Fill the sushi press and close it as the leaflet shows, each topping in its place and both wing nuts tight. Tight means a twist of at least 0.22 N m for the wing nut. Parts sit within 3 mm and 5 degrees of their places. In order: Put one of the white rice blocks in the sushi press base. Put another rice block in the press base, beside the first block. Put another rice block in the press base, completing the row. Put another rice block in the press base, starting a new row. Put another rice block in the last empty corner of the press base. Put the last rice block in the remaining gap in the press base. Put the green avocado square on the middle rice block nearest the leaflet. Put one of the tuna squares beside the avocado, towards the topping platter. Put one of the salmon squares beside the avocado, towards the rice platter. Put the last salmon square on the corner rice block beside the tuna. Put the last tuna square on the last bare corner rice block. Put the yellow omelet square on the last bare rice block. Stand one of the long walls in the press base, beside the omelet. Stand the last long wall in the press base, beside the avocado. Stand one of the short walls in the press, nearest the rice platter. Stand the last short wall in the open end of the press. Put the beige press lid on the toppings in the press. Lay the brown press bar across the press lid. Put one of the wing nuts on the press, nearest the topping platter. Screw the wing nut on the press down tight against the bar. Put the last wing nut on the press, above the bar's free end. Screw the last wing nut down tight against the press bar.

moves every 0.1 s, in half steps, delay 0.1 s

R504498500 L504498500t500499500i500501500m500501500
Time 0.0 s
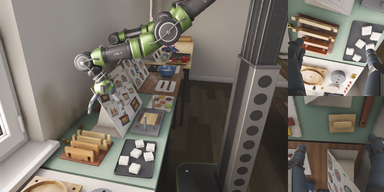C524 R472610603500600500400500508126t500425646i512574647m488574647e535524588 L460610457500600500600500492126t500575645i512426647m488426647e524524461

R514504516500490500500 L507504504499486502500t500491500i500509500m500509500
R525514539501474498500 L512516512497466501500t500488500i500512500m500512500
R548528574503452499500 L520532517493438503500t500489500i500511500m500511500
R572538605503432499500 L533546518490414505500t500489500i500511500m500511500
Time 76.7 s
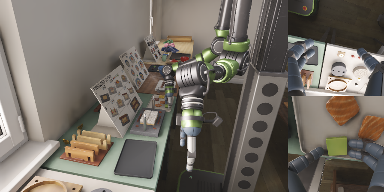C524 R543658560500600500499500600045t500469629i512531631m488531631e612556554 L535604378500600500491500400091t500555645i512446647m488446646e594555459

Ri500495500m500495500
Rt500505500i500495500m500495500
Rt500505500i500495500m500495500
Rt500499500i500499500m500498500
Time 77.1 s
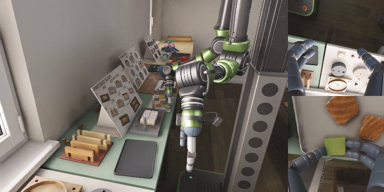C524 R543658560500600500499500600035t500473629i512525631m488525631e612556554 L535604378500600500491500400091t500555645i512446647m488446646e594555459

Rt500501499i500499499m500499499
Rt500504498i500497498m500498498
Rt500506498i500496498m500497498
hold
R502494501m500496499
R502482501i500496499
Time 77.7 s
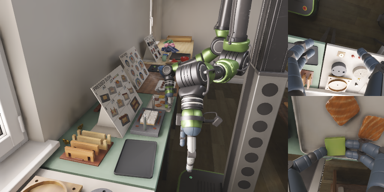C524 R543658560500600500499500600033t500475628i512525630m488525630e612556554 L535604378500600500491500400091t500555645i512446647m488446646e594555459

R500462500
R498440499
R489414487500504500500
R476388467500508500500
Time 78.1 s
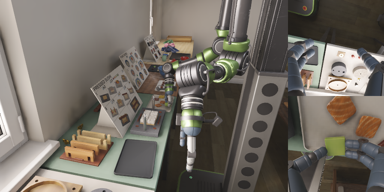C524 R542652560500600500500500600032t500475628i512524630m488524630e616556553 L535604378500600500491500400091t500555645i512446647m488446646e594555459

R450378439500510500500
R426388410500512500500
R407406387500514500500
R397420374498514499500
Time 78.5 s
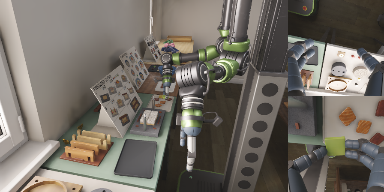C524 R534634550500600501505499600032t500475628i512524630m488524630e616556554 L535604378500600500491500400091t500555645i512446647m488446646e594555459

R392428366497514501500
R390430365497514501500
R392450366497516501500
R396484371497516501500
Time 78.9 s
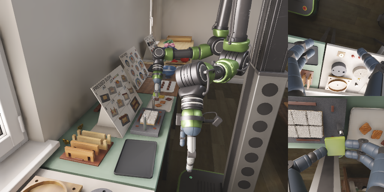C524 R517623529501600501513499599032t500475628i512524630m488524630e602556553 L535604378500600500491500400091t500555645i512446647m488446646e594555459

R413534393499516502500
R443588428499514502500
R471614463
R491610488499506502500 L503498502
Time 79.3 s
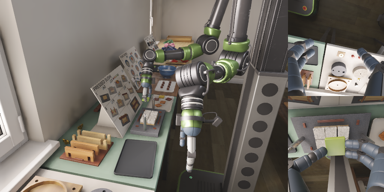C524 R504629513501600501521499598032t500475628i512524630m488524630e588553549 L535604377500600500491500400091t500555645i512446647m488446646e594555459

R501582498
R503552502
R503526502499502502500
hold
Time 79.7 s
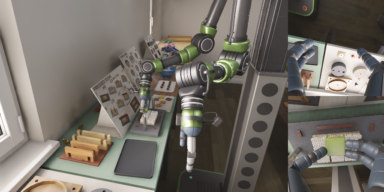C524 R503642512501600501523499597032t500475628i512524630m488524630e584552548 L535604378500600500491500400091t500555645i512446647m488446646e594555460

hold
R502502501499500502500
R502500501
hold
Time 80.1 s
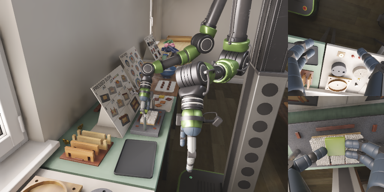C524 R503643512500600500523500597032t500475628i512524630m488524630e584552548 L535604377500600500491500400091t500555645i512446647m488446646e594555460

hold
R503500502
R503502502
R503506502
R502512501
R502516501
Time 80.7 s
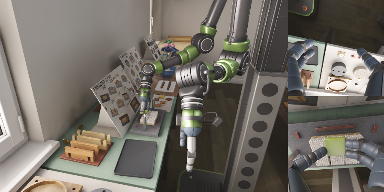C524 R503644512500600500523500597032t500475628i512524630m488524630e584552548 L535604378500600500491500400091t500555645i512446647m488446646e594555460

R502516501
hold
hold
hold
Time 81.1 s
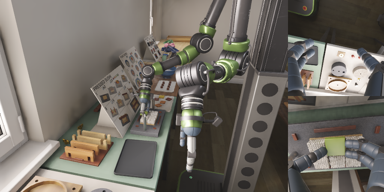C524 R503646512500600500523500597032t500475628i512524630m488524630e582551548 L535604378500600500491500400091t500555645i512446647m488446646e594555460

hold
Rm500497500
Rt500501500i500499500m500499500
R502500501t500499500i500501500m500501500
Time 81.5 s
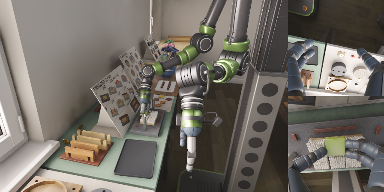C524 R503646512500600500523500597032t500475629i512524630m488524630e582551548 L535604378500600500491500400091t500555645i512446647m488446646e594555460

Rt500498500i500502500m500502500
Rt500497500i500504500m500503500
Rt500496500i500504500m500504500
Rt500495500i500505500m500505500
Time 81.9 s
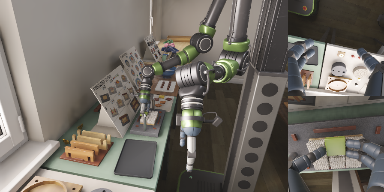C524 R503646512500600500523500597039t500471629i512528630m488527631e582551548 L535604378500600500491500400091t500555645i512446647m488446646e594555460

hold
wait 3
Rt500500501
R502496501
R502488501
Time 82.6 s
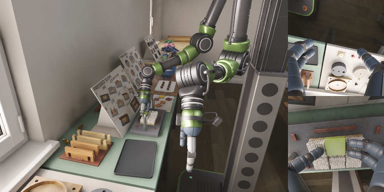C524 R503646512500600500523500597046t500468629i512531630m488531631e582551548 L535604378500600500491500400091t500555645i512446647m488446646e594555460

R503474502500498500500
R503450502500488500500
R502426501500472500500
R503396507500448500500
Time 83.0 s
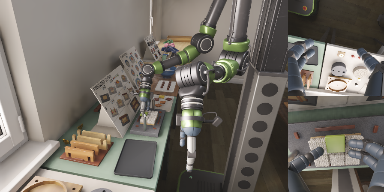C524 R503641512500600500520500598046t500468630i512531630m488531631e585552548 L535604378500600500491500400091t500555645i512446647m488446646e594555460

R505378515500428500500
R510388534500410500500
R517414553501400498500
R523452573502392501500
